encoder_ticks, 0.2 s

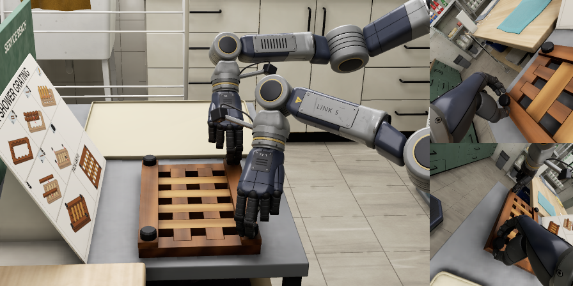R joints 20 63 -49 38 79 -84 -82, 607 -149 932, 0 0 -100, 4 100 0, 32, tips 15 23 124, 24 71 126, 7 71 125, -10 40 66, -21 39 59. L joints 4 56 -53 56 5 -105 101, 606 154 935, 0 0 -100, -34 -94 0, 33, tips 15 -23 124, 24 -70 125, 6 -71 125, -10 -40 66, -21 -39 59. Torso joints 656. Base. Camera 758 1162 1545, -8 -91 -41, -100 8 2
2281,2760,1490,2485,2942,1090,1111,32,15,23,124,24,71,126,7,71,125,-10,40,66,-21,39,59,2098,2687,1441,2683,2110,858,3197,33,15,-23,124,24,-70,125,6,-71,125,-10,-40,66,-21,-39,59,656,0,0,2048

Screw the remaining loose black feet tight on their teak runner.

2282,2759,1490,2487,2942,1090,1114,23,15,28,124,24,65,126,7,66,125,-10,40,65,-21,39,60,2099,2686,1440,2687,2110,857,3195,26,15,-27,124,24,-66,125,6,-67,125,-10,-40,66,-21,-39,59,656,0,0,2048
